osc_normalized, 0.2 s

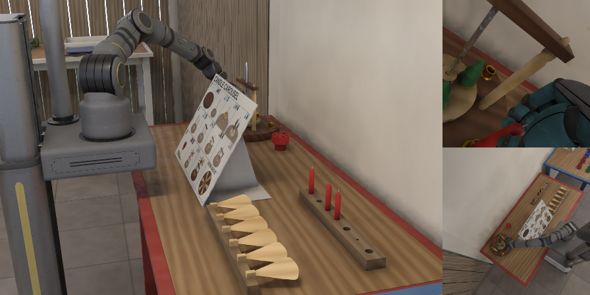R 512 353 108, 2 1 -100, 92 -38 1, 6, tips 13 30 105, 20 50 105, 5 48 105. Base. Camera 46 -1332 594, 22 92 -34, 97 -24 -2

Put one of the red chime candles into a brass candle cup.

[-0.003, 0.002, -0.021, 0.000, 0.000, 0.000, 1.00, 0.000, 0.000, 0.000, 0.000, 0.000, 0.000, 0.000, 0.000, 0.000, 0.000, 0.000, 0.000]
